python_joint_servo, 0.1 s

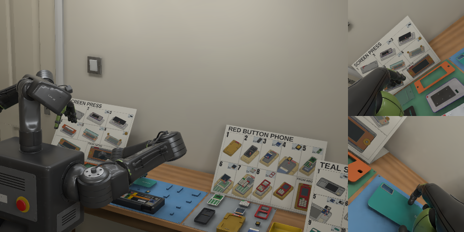R joints 103 21 -118 101 -140 66 -77, 577 -52 7, 26 -1 -96, 96 -4 26, 58, tips 16 18 107, 17 76 108, 3 106 125, -10 40 66, -22 39 60. L joints 109 54 -72 108 81 -96 52, 472 236 246, 0 0 -100, -100 0 0, 96, tips 15 12 123, 21 -106 124, 4 -106 125, -13 -107 122, -28 -104 102. Torso joints 274. Base. Camera -855 -837 726, 89 39 -25, 41 -91 6
right.servo_j([1.792, 0.366, -2.051, 1.766, -2.440, 1.154, -1.336])
right.gripper.move(0.058)
right.move_thumb(0.016, 0.018, 0.107)
right.move_index(0.017, 0.076, 0.108)
right.move_middle(0.003, 0.106, 0.125)
right.move_ring(-0.010, 0.040, 0.066)
right.move_little(-0.022, 0.039, 0.060)
left.servo_j([1.901, 0.949, -1.252, 1.889, 1.416, -1.684, 0.903])
left.gripper.move(0.096)
left.move_thumb(0.015, 0.012, 0.123)
left.move_index(0.021, -0.106, 0.124)
left.move_middle(0.004, -0.106, 0.125)
left.move_ring(-0.013, -0.107, 0.122)
left.move_little(-0.028, -0.104, 0.102)
torso.move(0.274)
base.move(0.000, 0.000, 0.000)

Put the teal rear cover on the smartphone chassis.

right.servo_j([1.791, 0.365, -2.050, 1.759, -2.438, 1.150, -1.340])
right.gripper.move(0.057)
right.move_index(0.016, 0.075, 0.108)
right.move_middle(0.004, 0.105, 0.125)
right.move_ring(-0.010, 0.040, 0.067)
right.move_little(-0.021, 0.039, 0.060)
